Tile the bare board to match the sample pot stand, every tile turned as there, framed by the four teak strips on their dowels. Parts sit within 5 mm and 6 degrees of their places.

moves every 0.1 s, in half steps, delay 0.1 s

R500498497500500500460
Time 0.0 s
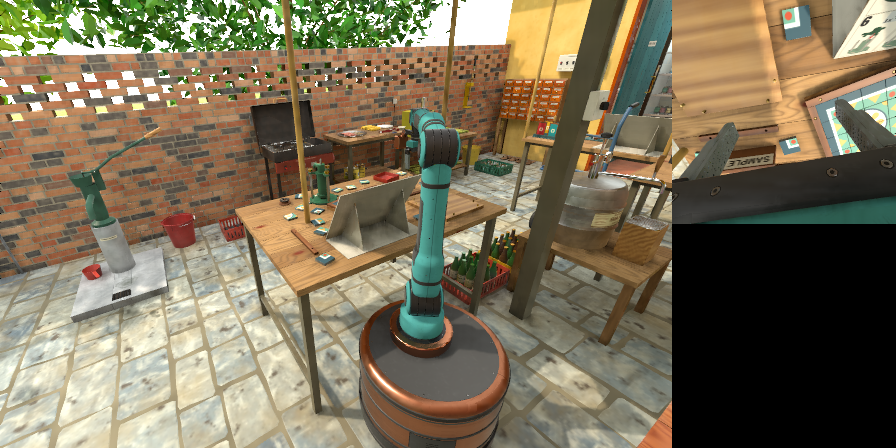C527 R595617627500600500417500444110

R490502493500502500460
R472508486500506500464
R441518471500516500500
R408528457500524500500
R384538444500530500500
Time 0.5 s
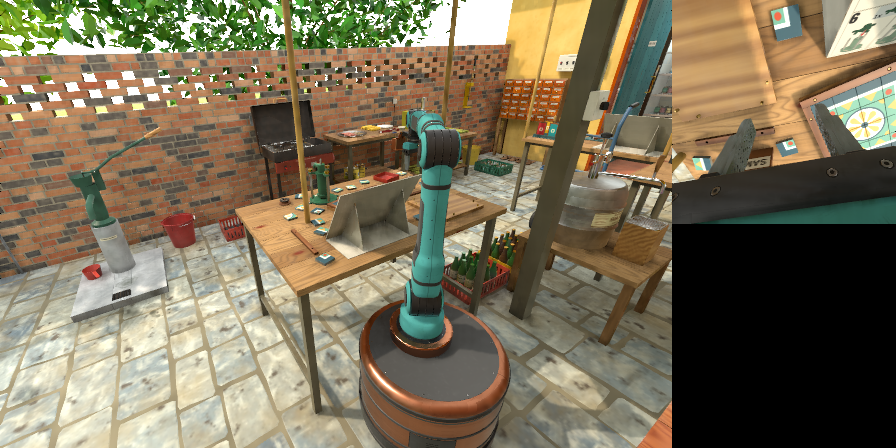C527 R587620624500600500413500451068

R371542441500534500500
R367542439501536502500
R366542438501536502500
R366542438501536502500
R366542438501536502500
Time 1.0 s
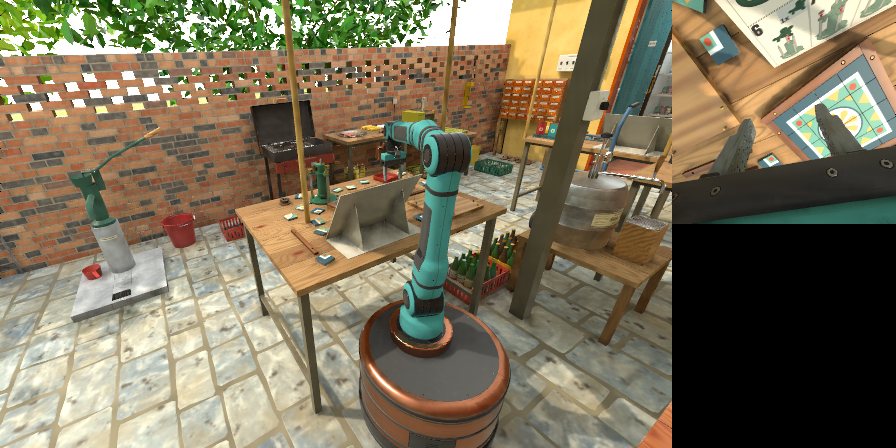C527 R558630611501600500403501475068

R365542439501536502500
R366542438501536502500
R367542439500536503500
R367542439500536503500
R365542439500538503500
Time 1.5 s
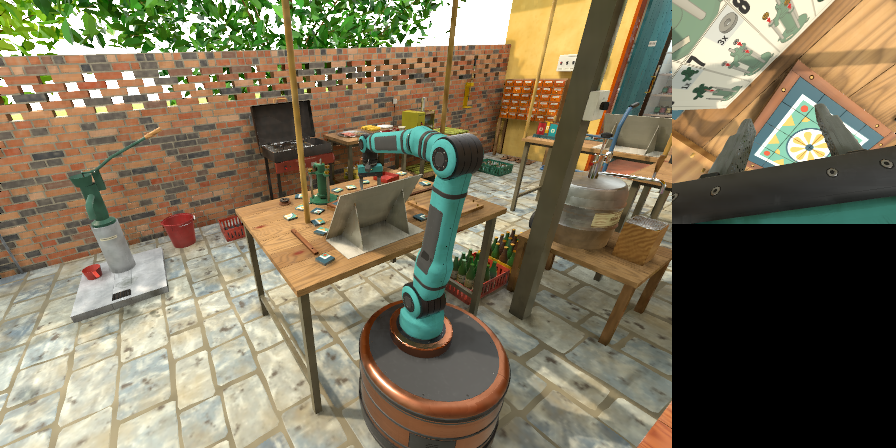C527 R529639597501600500400501503068

R365542439498538501500
R365542439498536501500
R367544439500536503500
R367546439500534503500
R367546439500534503500
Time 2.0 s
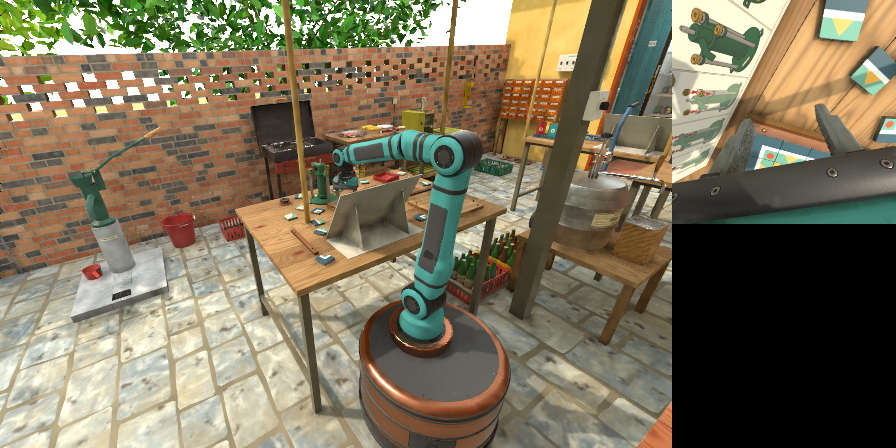C527 R500649584501600500405501530068

R373552443498530501500
R381558447500526503500
R406554458500518503500
R434544469500512503500
R464528482
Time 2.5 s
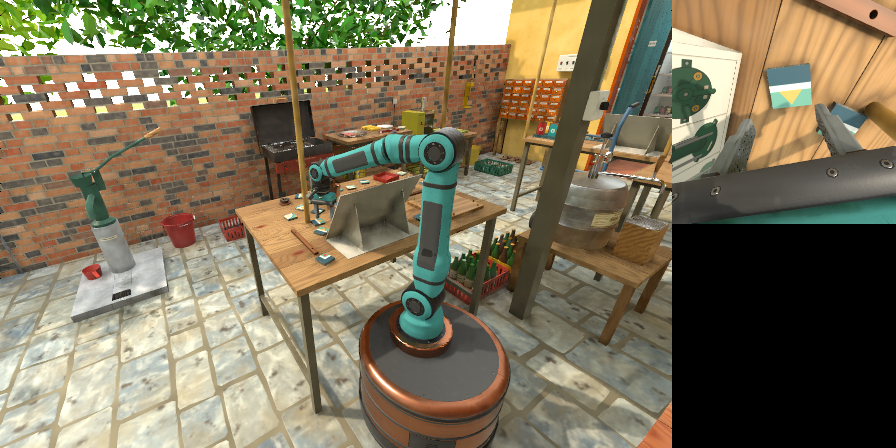C527 R477661573501600500412500547068

R484514492
hold
hold
hold
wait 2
R502496499
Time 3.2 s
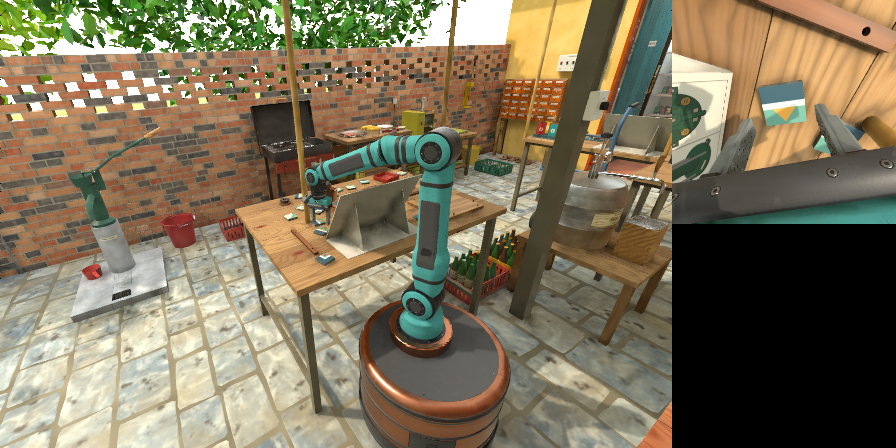C527 R475663572500600500412500547068

hold
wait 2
R504504499500510500500
R504514499500518500500
R504528499
R502540499500508500500
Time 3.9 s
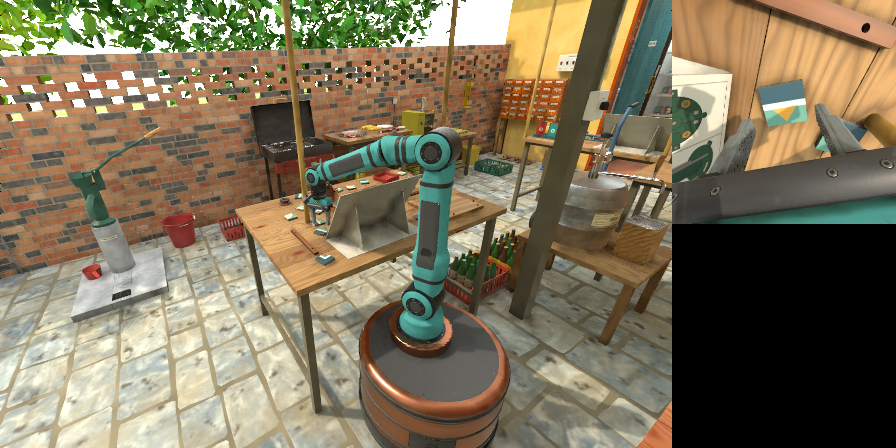C527 R475664572500600500415500553068

R502546499
R502544499
R503532498
R502520499
hold
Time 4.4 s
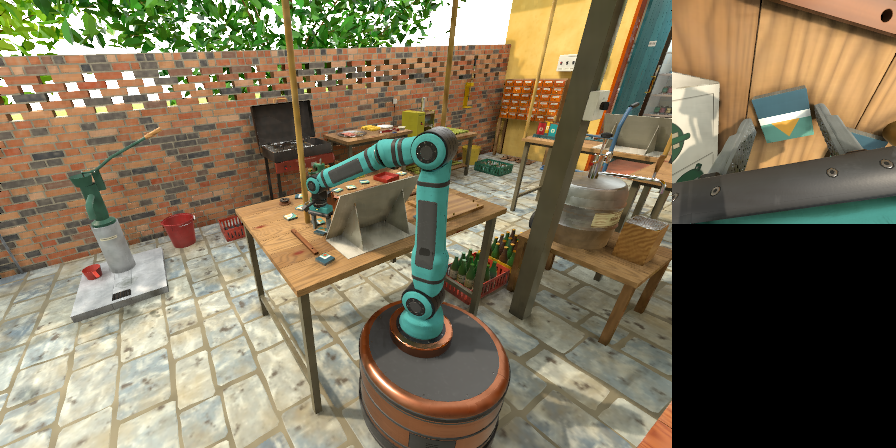C527 R475673572500600500416500555068

hold
hold
R502498499500500500480
hold
hold
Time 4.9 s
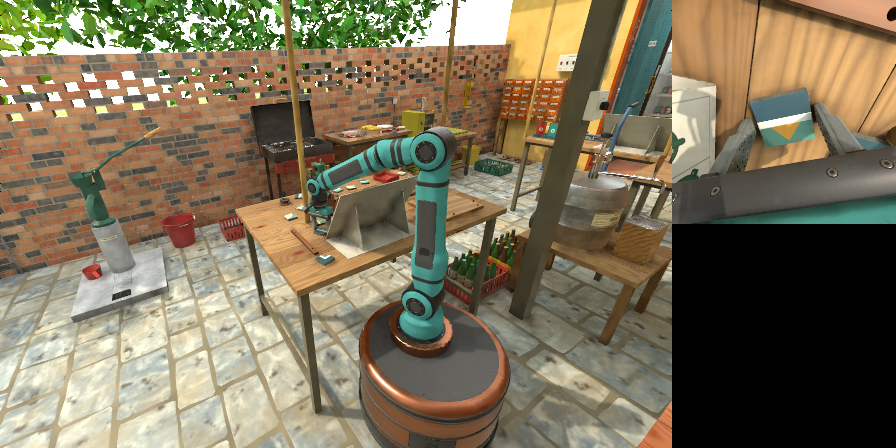C527 R475674572500600500416500555057

hold
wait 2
R502478499
R504456502
R522434513500504500500
R544424529500508500500
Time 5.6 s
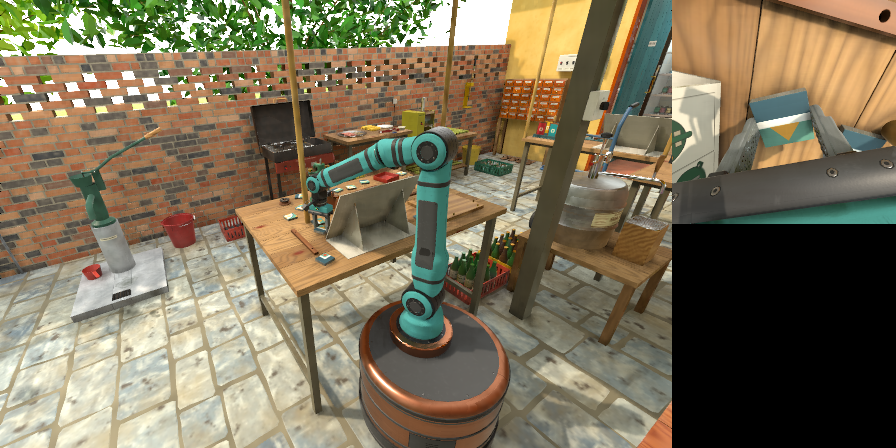C527 R476669573500600500416500555057

R579428546500512500500
R607440560502516499500
R629456566502518499500
R637468567502518499500
R642478566502518499500
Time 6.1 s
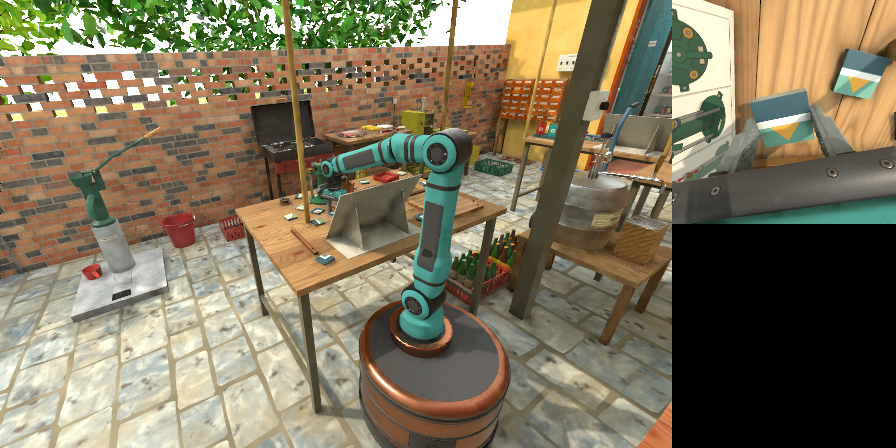C527 R498657585499600499423500564057

R643482565502520499500
R643486565500520497500
R645486564500520497500
R645490561500518497500
R646490558500518497500
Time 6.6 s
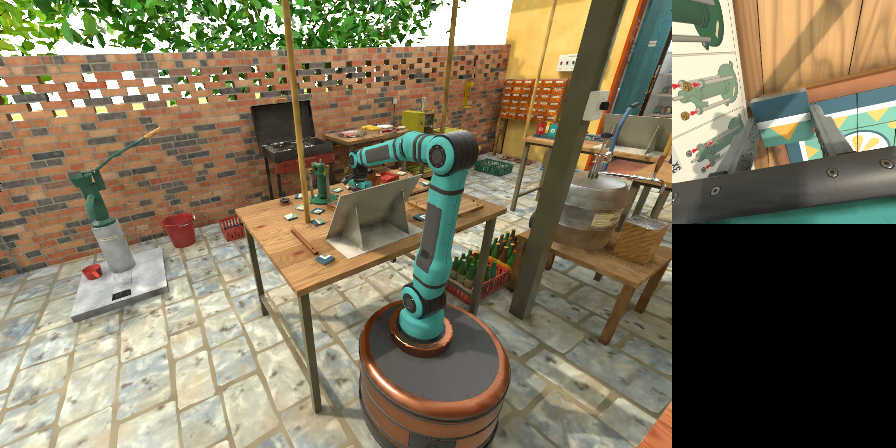C527 R529654600499600499433500575057

R648492554500518497500
R649492553500518497500
R651496549503518498500
R653498545503516498500
R653502538500514497500
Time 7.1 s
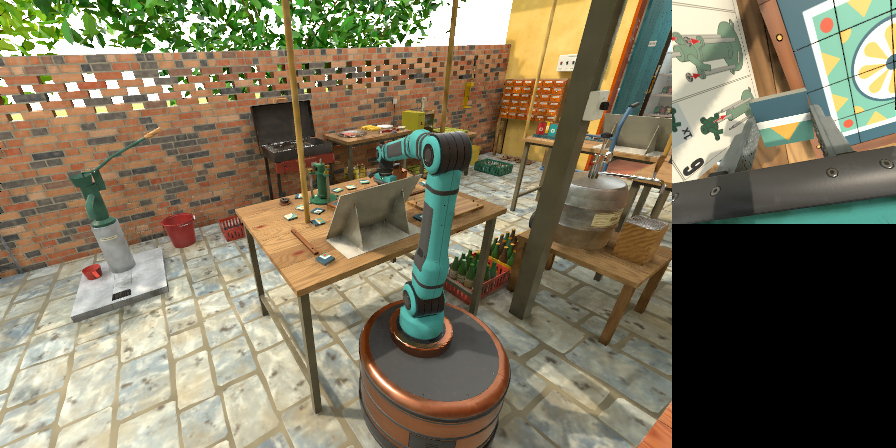C527 R561653612499600500444500583057

R654506530500512497500
R654514520500510497500
R657518510
R656524498
R653528491
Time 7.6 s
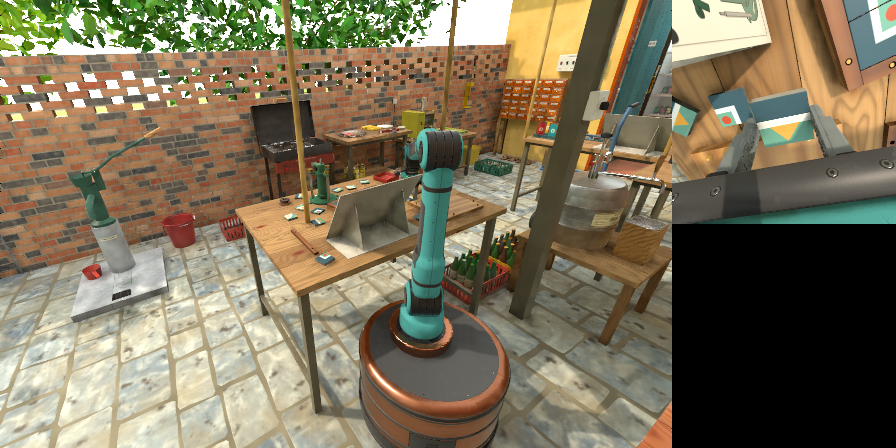C527 R594656617499600500449500586057

R647532483500498497500
R636532478
R607528480
R572520483500498497500
R537510490
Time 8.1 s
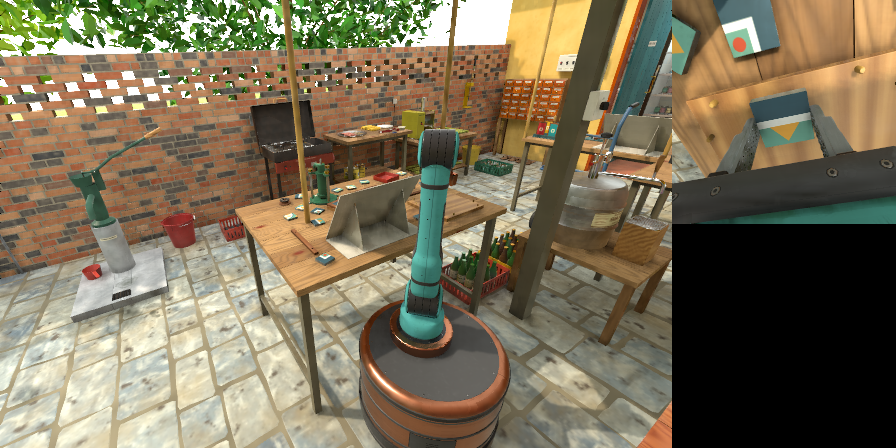C527 R621662614499600500449500586057

R515502494
hold
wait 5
R498498497
hold
hold
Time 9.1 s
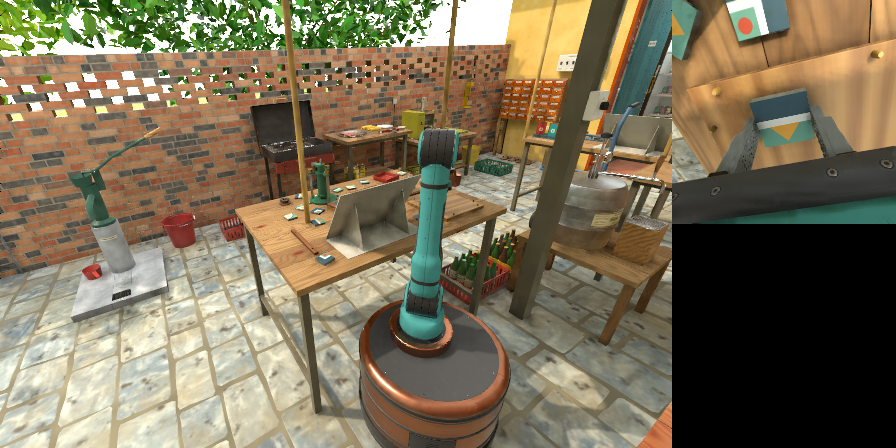C527 R623663613500600500448500585057

hold
R500504497
R499512496
R499520496
R498520497
R498518497
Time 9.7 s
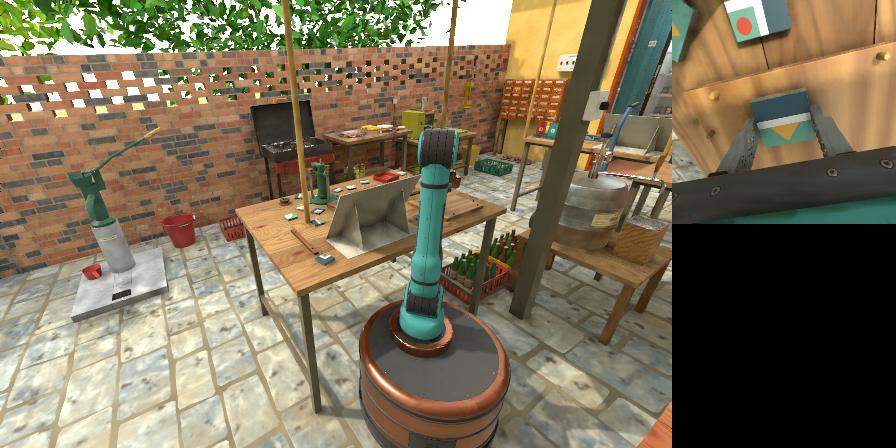C527 R622666613500600500448500585057

R499514498
R500508497
hold
hold
hold
R499498498498500501511
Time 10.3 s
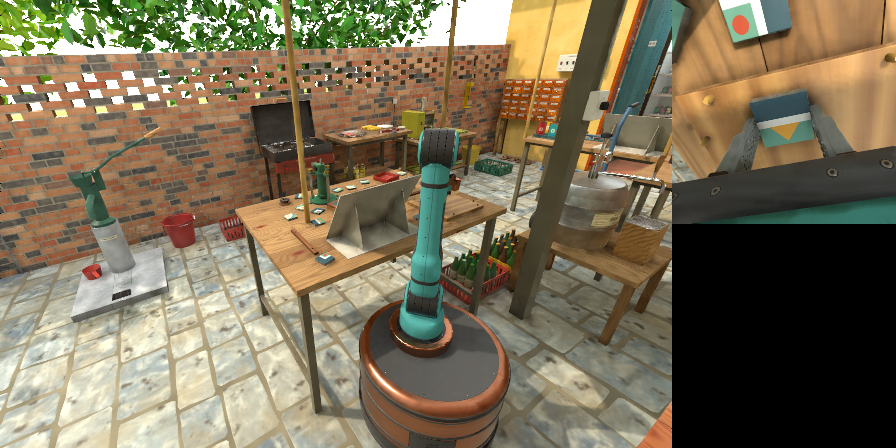C527 R622669613500600500448500585057

hold
hold
hold
R500494497
R500478497
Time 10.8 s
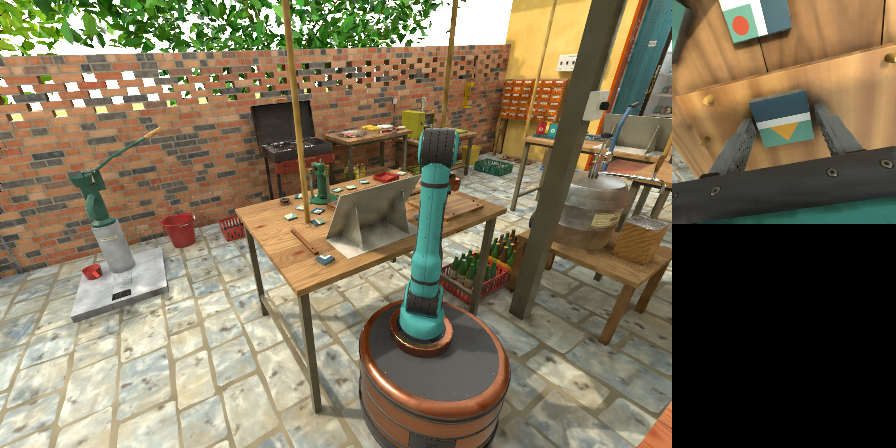C527 R622669613500600499448501585068

R496460498
R472448499
R440446500502500499500
R402444503
R377440502
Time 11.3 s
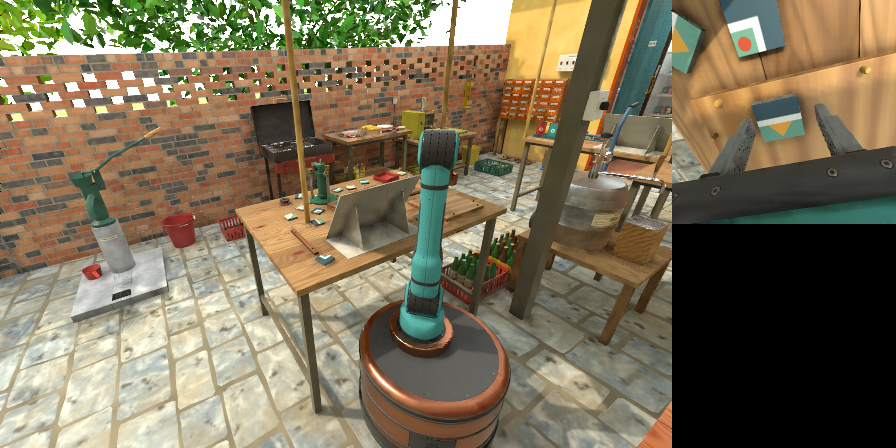C527 R614659613500600500448500586068

R360438500500498497500
R355436496502498496500
R353438490504496495500
R352440483505492496500
R352446473505488496500
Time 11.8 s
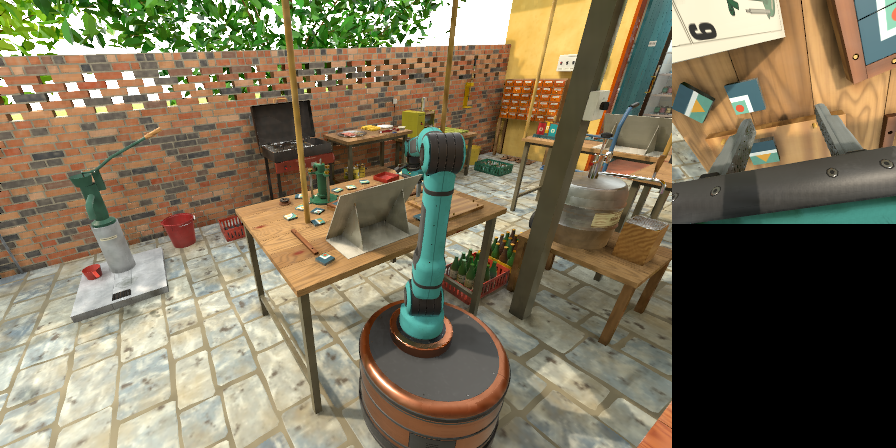C527 R583646612504600502446501584068

R354452462505484496500
R356460450505480494500
R356468440504474495500
R359474431505468496500
R361480424505464496500
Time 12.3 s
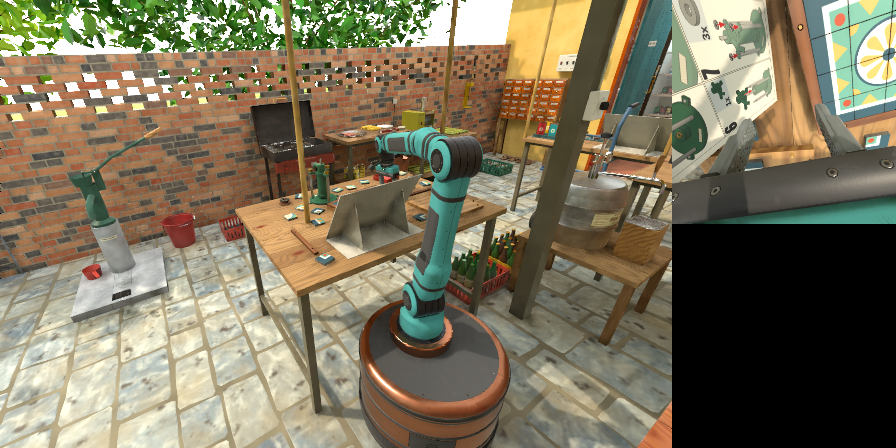C527 R551638601509599507433501574068

R365484419505462496500
R367488415505460496500
R367492412506458498500
R369494408506458498500
R369496408504456499500
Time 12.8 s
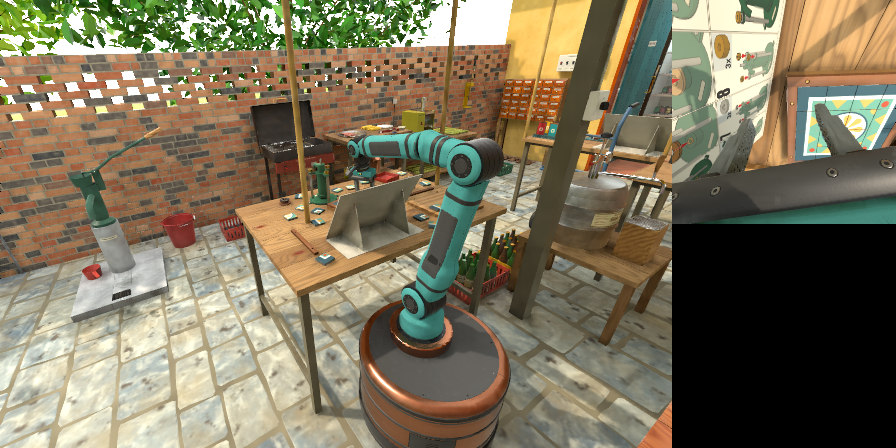C527 R522635583510598515414501551068

R371498407504456499500
R371500407506456501500
R371502404506456501500
R371502404506456501500
R370506402506456501500
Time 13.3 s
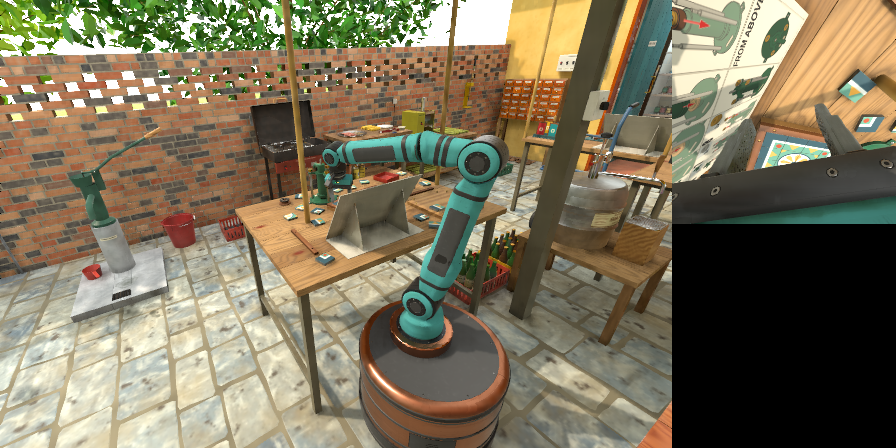C527 R495635562506597522402501521068

R373512400506454501500
R382520396507450502500
R403532390507442502500
R428548384507436502500
R466568381505428504500
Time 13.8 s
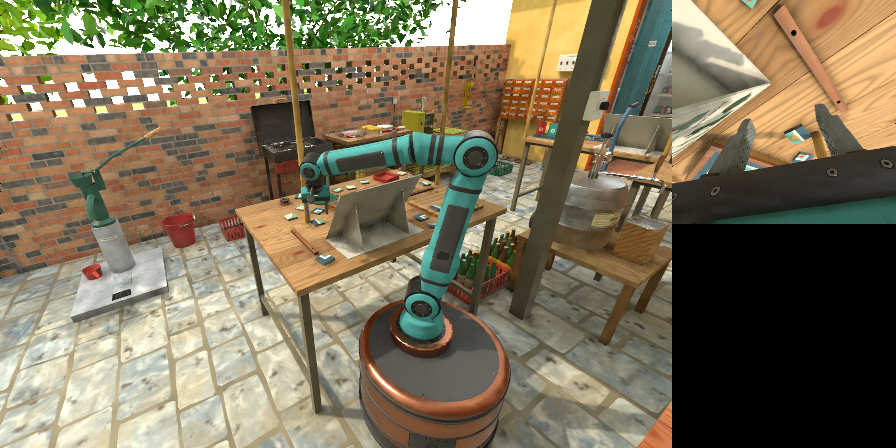C527 R471641540496596529402502481068

R500584380502424503500
R532590389500426503500
R548586404500432503500
R548568427497448502500
R539548451498464501500
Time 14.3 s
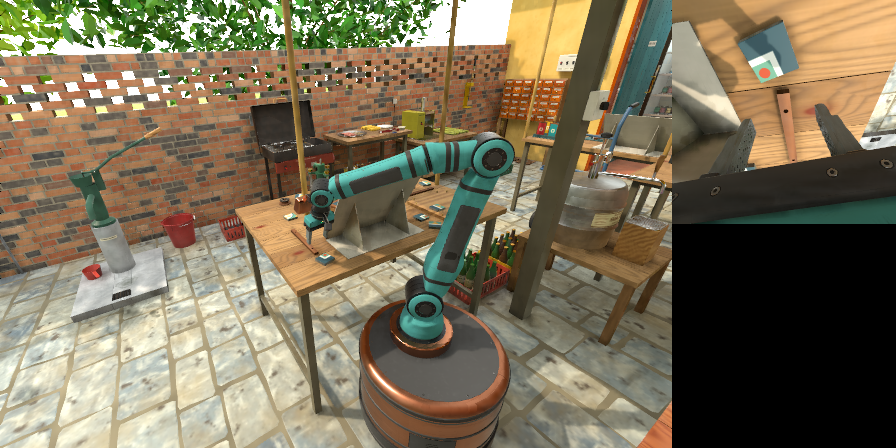C527 R476658517481595524424501435068

R522526473498480501500
hold
R504502495
hold
hold
R502524499
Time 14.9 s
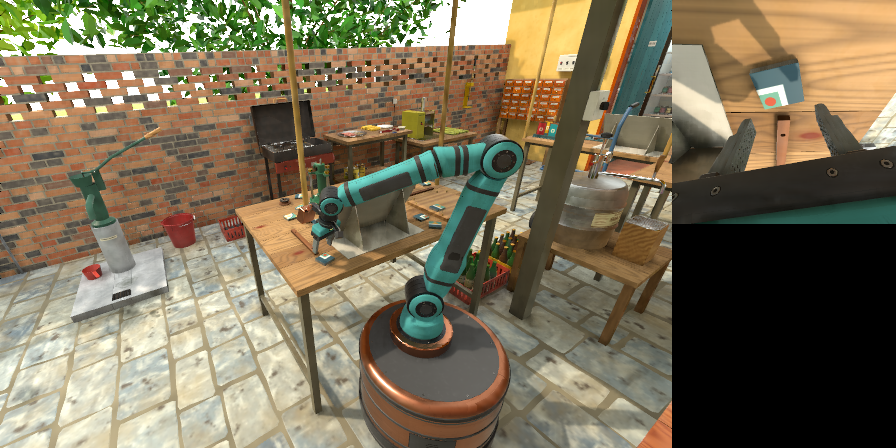C527 R479662514478595522430501429068

R503548498498500501500
R503560498
R503552498
R502536499
R502522499
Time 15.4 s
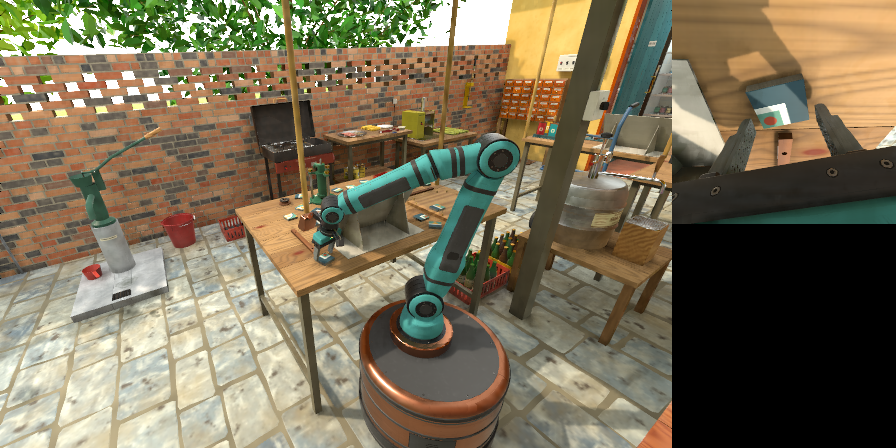C527 R479672514478595521430500429068

R500510497
hold
hold
R502498499500500500480
hold
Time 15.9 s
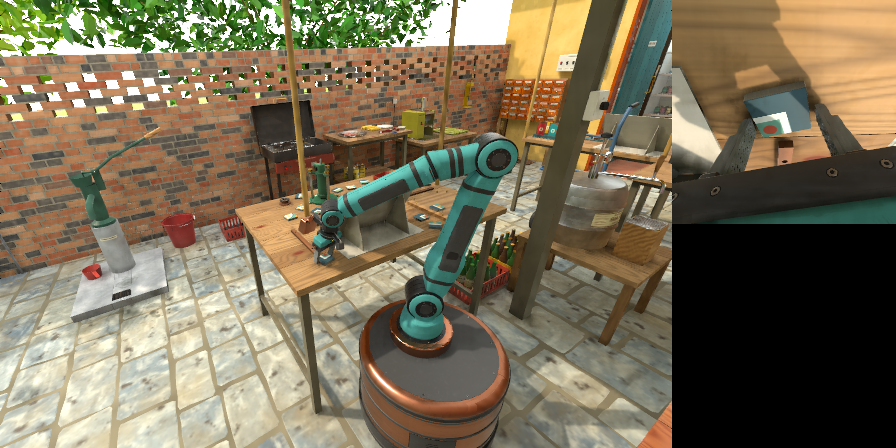C527 R479674514478595521430500428058

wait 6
R503498500
hold
hold
hold
R502478499
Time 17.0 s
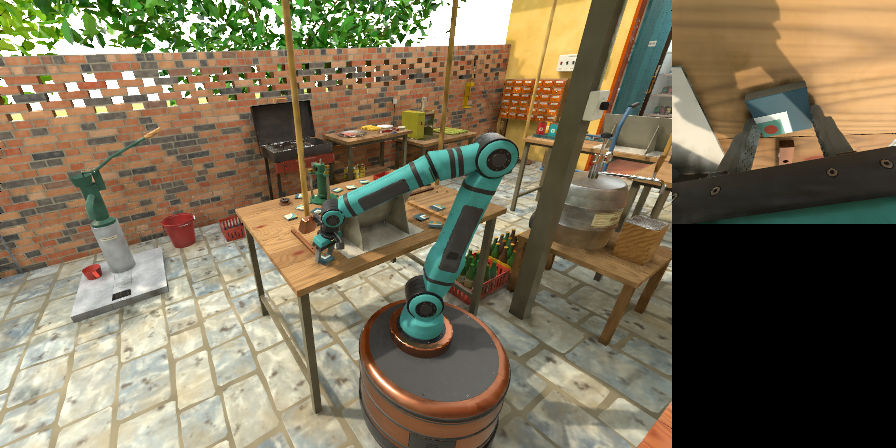C527 R479674514478595521430500428057

R499456498
R485428504
R471408512
R458390524500502500500
R454374535
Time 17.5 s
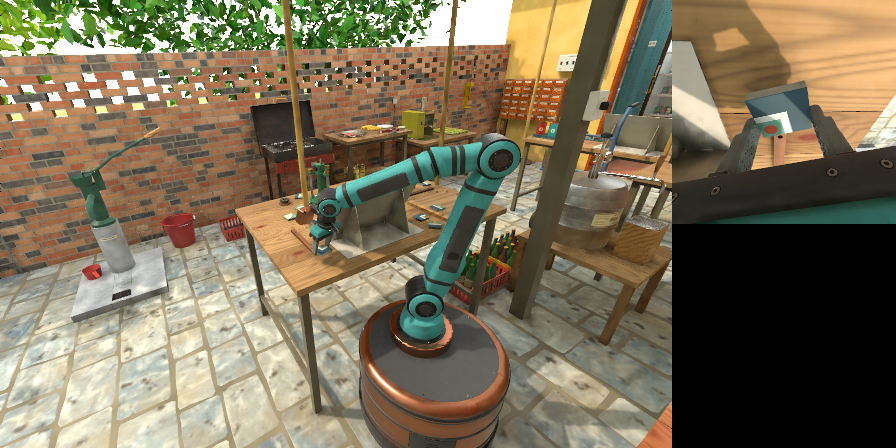C527 R475659516478595521430500429057

R459366548
R474364562
R501372579503496500500
R529386593503494500500
R561408605503494500500
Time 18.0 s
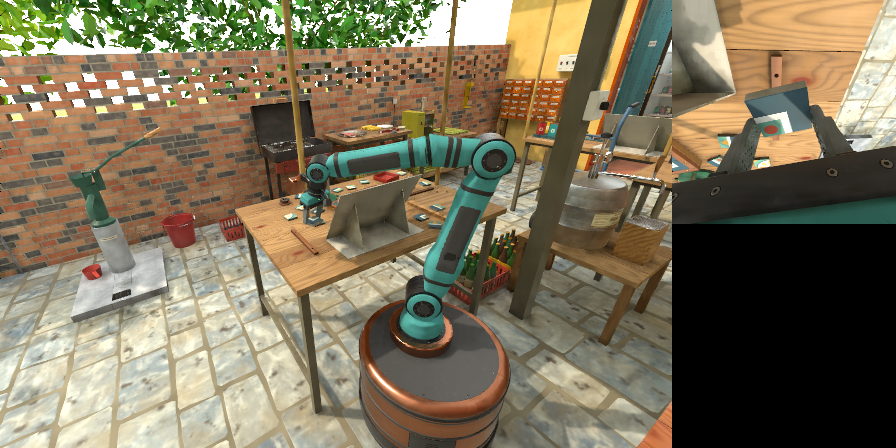C527 R471631530478595521431500428057

R581432609500494500500
R599456609500494500500
R606472605502494499500
R610486600503494500500
R611494595
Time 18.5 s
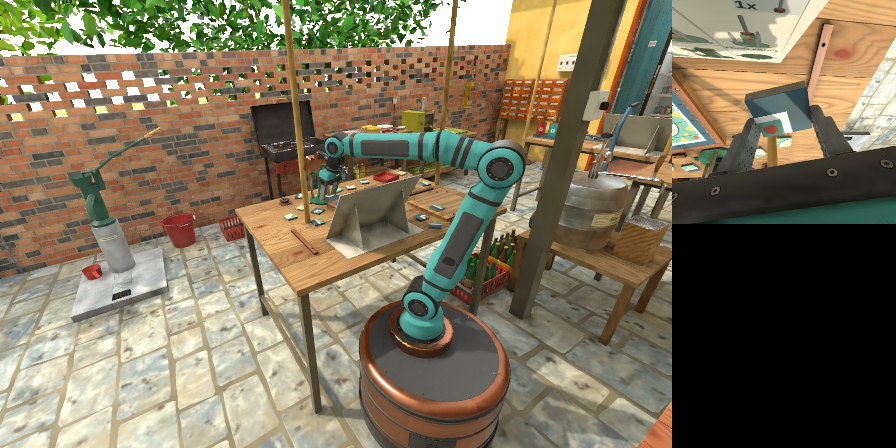C527 R490621554476595519435499424057

R611500592502496499500
R611502592
R611504592
R613506591
R614508590503502498500
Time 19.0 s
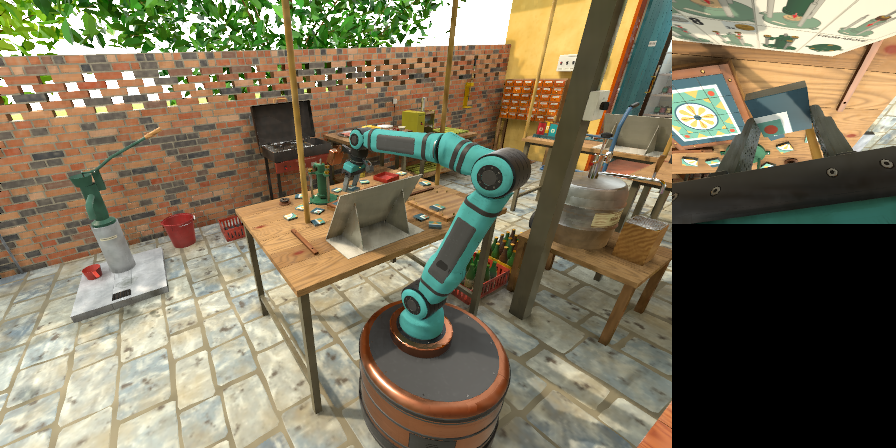C527 R514621574475595518436498423057

R617510590
R619514593502504499500
R624516592500506497500
R627520593500510497500
R631524589500512497500
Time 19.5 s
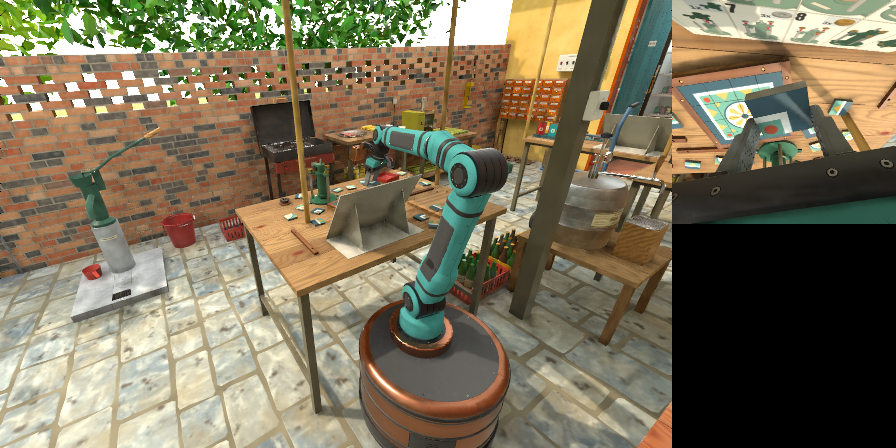C527 R539624595476595519434499425057

R635528584502512499500
R637532577502514499500
R639538566500514497500
R643546551500516497500
R645554534500518497500
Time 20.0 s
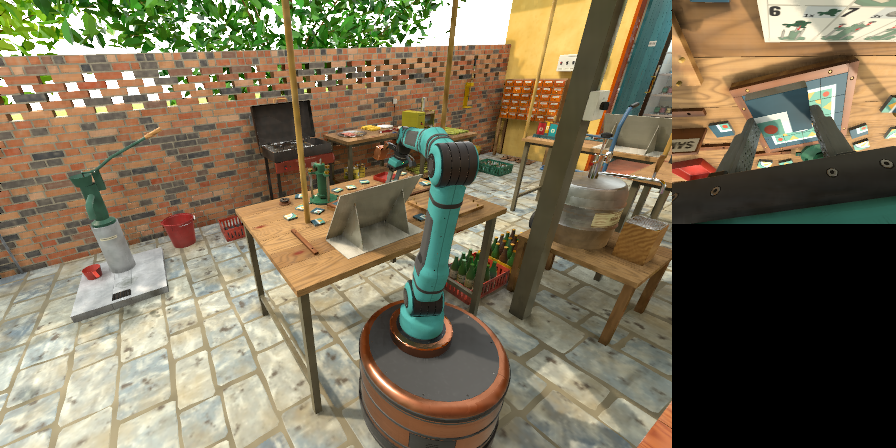C527 R565630611478595522428499431057

R645560514500518497500
R644568495500518497500
R641572482500516497500
R639574469500514497500
R636574461500514497500
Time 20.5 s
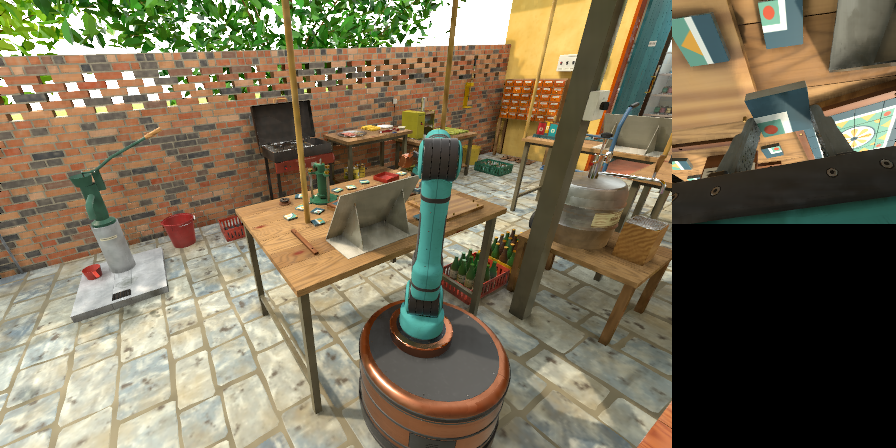C527 R600645612481595525419499441057

R633574454499512498500
R627572453499512498500
R613566454499510498500
R584552462
R557534473
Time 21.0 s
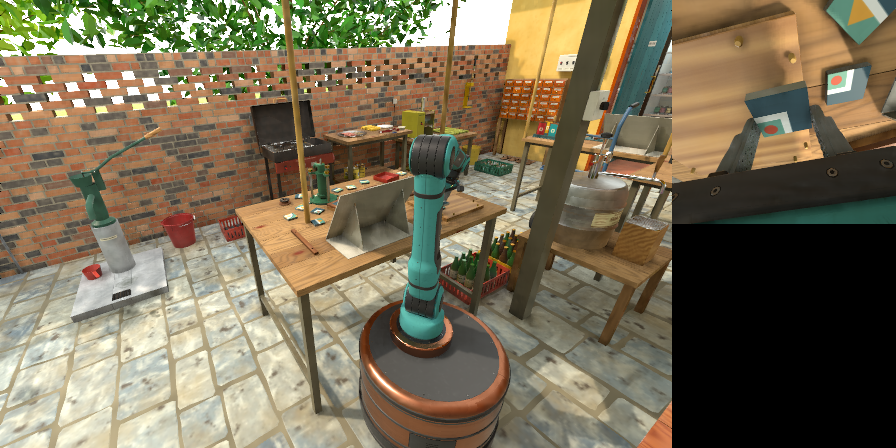C527 R626660604483595526415499447057

R528518484
R511508492499502498500
hold
hold
hold
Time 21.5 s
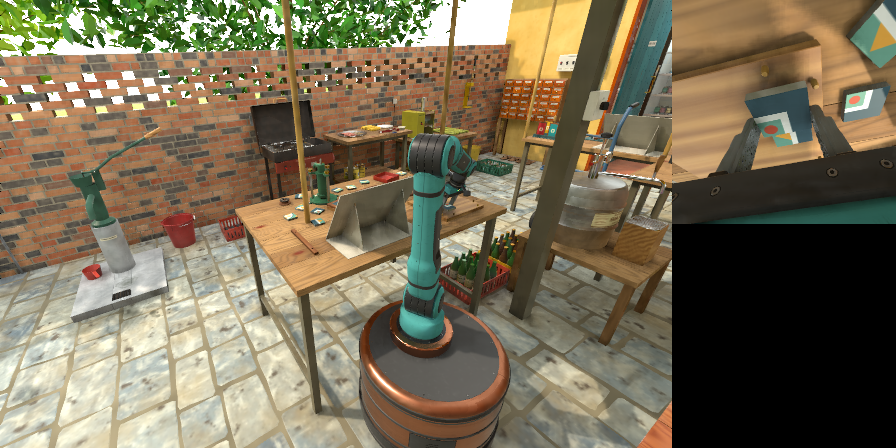C527 R629663602484595526414499448057

hold
hold
hold
R498498497
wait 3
R500504497
R499514498
R499520498
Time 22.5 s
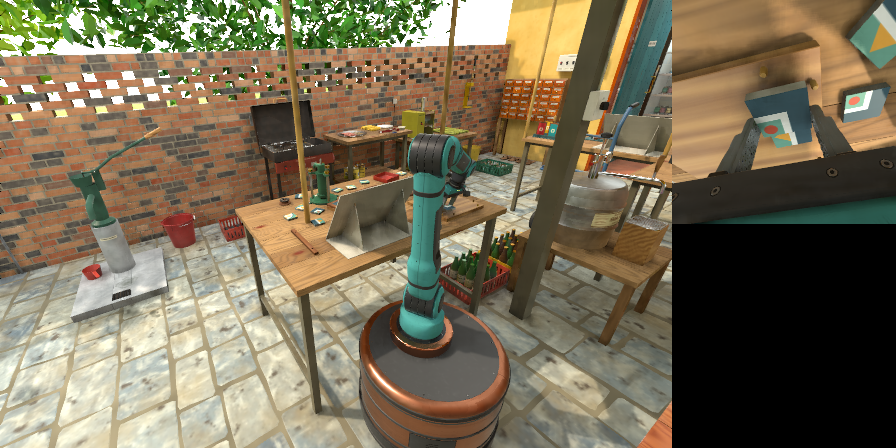C527 R629664602484595526414499448057

R499522498
R499518498
R499514498
hold
R499502498
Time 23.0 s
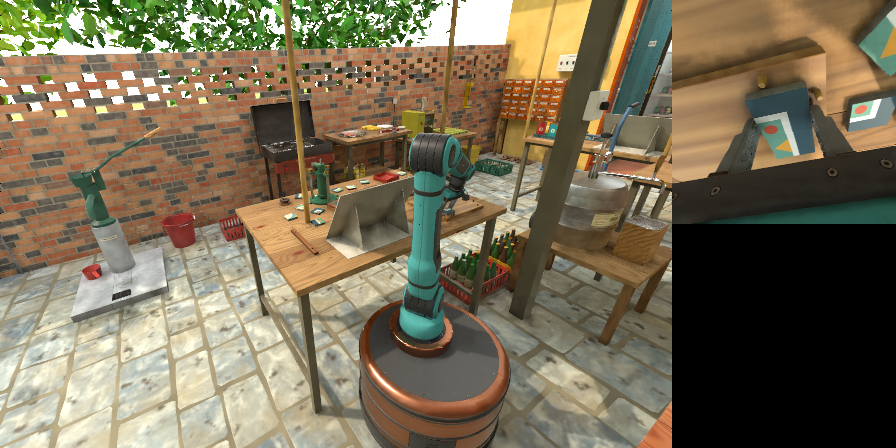C527 R629668602484595526414499448057

hold
hold
R499498498500500500511
hold
hold
hold
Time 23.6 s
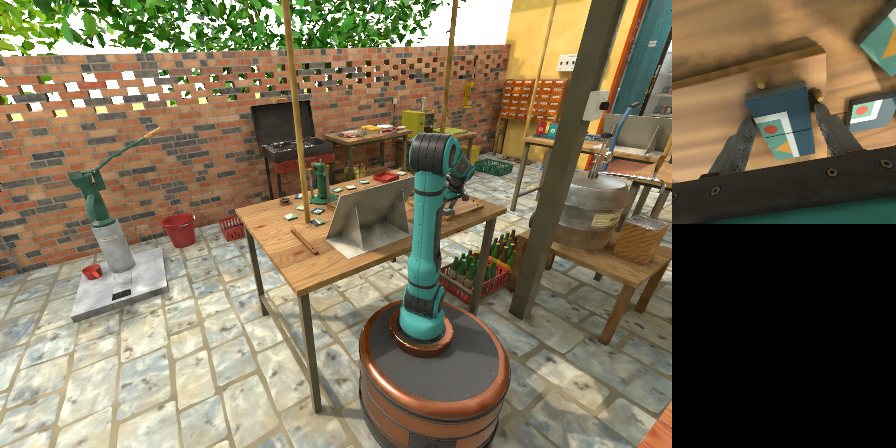C527 R629668602484595526414499448068

R500486497
R500468497
R499448496499506498500
R497436492498518497500
R494438485492536496500
R489454476486558495500
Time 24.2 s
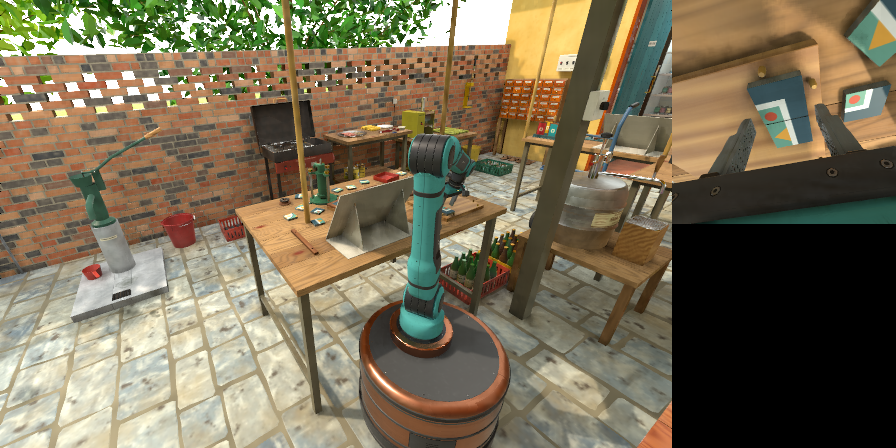C527 R629660602486596526411500454068

R486474468481574494500
R483490463478586494500
R480498460476590498500
R477502460477594502500
R476504458476594505500
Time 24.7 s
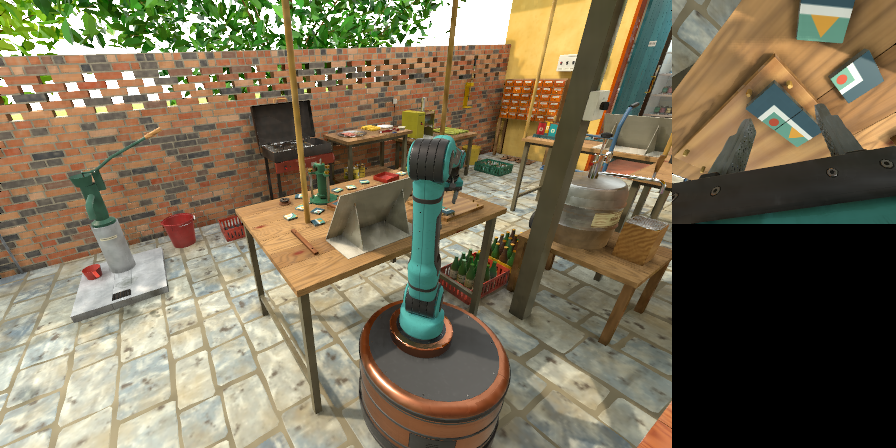C527 R626656596500599516400500504068

R475504459477594510500
R475504459477592512500
R473502460479592516500
R471504462482592519500
R470502463486594521500
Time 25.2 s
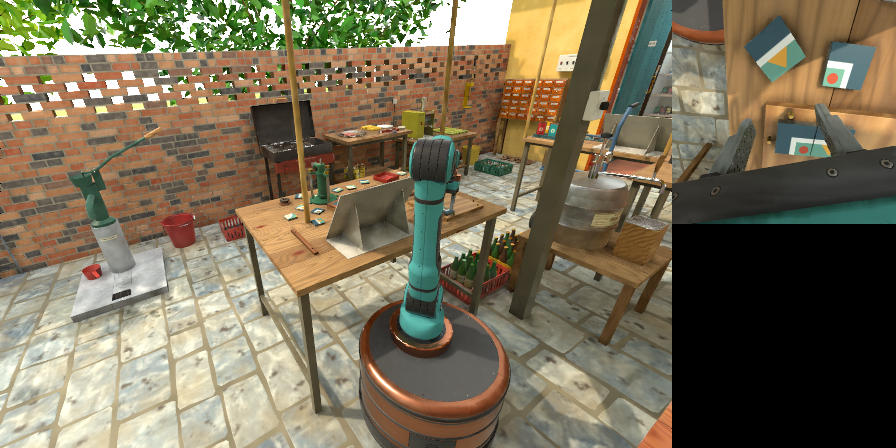C527 R620657586496600497432500573068

R469504466488594521500
R468504467492592523500
R467506470495590524500
R470508470498584524500
R474514472500570520500
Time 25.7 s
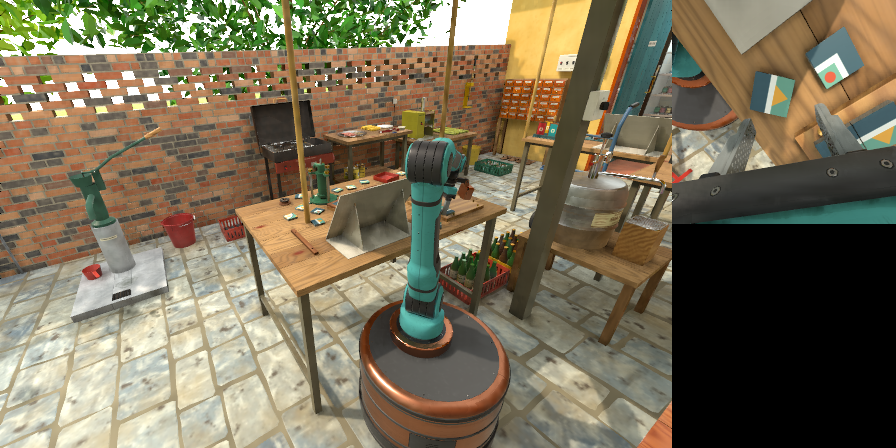C527 R614658580479598498490500599068

R479520478501550514500
R486518485500530507500
R494510492
hold
hold
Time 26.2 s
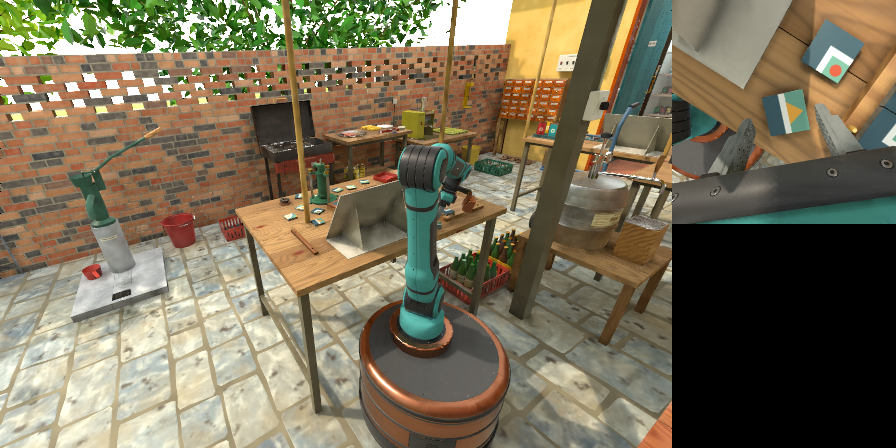C527 R609662576470595507527501596068

hold
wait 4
R502524499
R502546499503500500500
R500558497
R500552497
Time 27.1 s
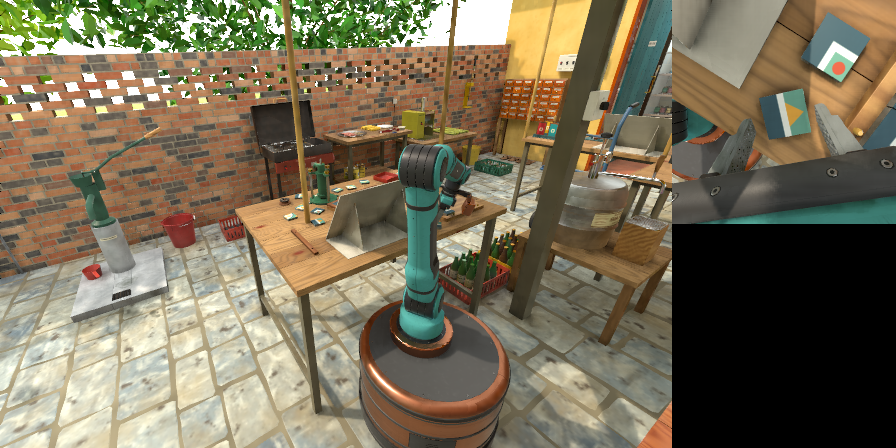C527 R609668576470595508526500596068

R500536497
R500522497
R500508497
R500502497
hold
